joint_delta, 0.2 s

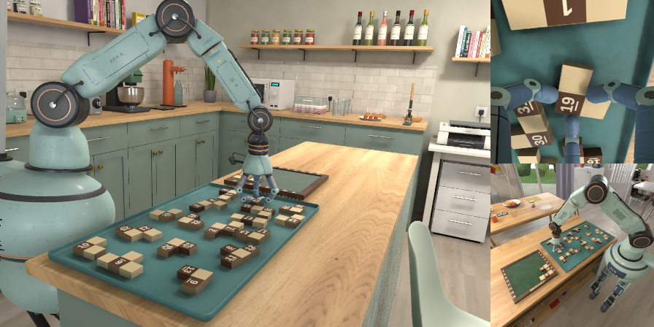R joints 55 42 97 10 37 -28, 287 -441 866, 1 -1 -100, 82 -57 1, 36, tips 0 -26 132, 23 13 132, -22 13 133. Torso joints 291. Base. Camera -690 -880 1245, 87 43 -24, 45 -89 5

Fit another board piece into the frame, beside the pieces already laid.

R500495501499504501485t500503498i495498497m506497497 B500500500
